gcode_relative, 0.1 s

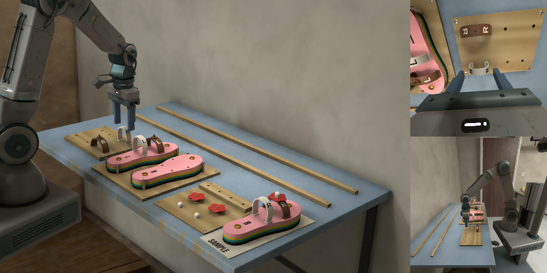R 457 -15 80, 0 0 -100, 21 98 0, 68. Base. Camera -775 -1236 719, 75 55 -37, 60 -80 3

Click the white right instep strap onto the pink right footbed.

G91 G1 X0.2 Y0.7 Z-9.1
